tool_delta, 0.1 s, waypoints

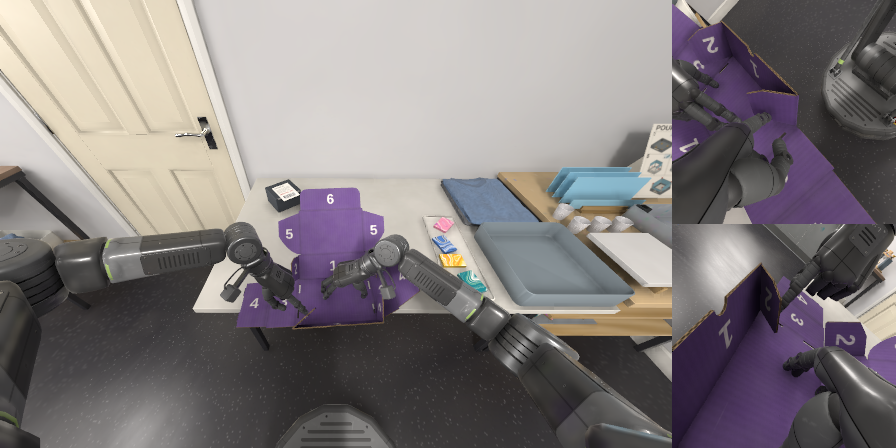R 27 612 347, -2 100 1, -100 -2 2, 96, tips 15 -8 123, 24 106 124, 7 107 125, -10 40 66, -21 39 59. L -174 570 301, -37 93 2, -92 -37 8, 0, tips 33 -79 95, 27 -140 102, 6 -40 64, -10 -38 58, -22 -38 55. Base. Head 0 41. Camera 1408, 0 68 73, 100 0 0

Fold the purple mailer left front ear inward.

R502499506502501499499t500501500i500500501m500500502r500500500l501499499 L499484499495495511500t500500500i503497495m500500500r500501500l500501500 B500500500 E499500
